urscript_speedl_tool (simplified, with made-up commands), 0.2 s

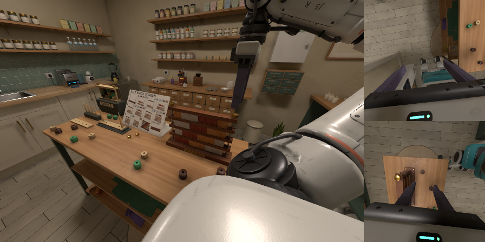R 187 138 388, 0 100 0, -53 0 -85, 60. L -299 35 -33, 0 100 0, 46 0 89, 128. Base. Head -63 29. Camera 527, 0 48 88, 100 0 0

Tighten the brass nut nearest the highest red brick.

halt
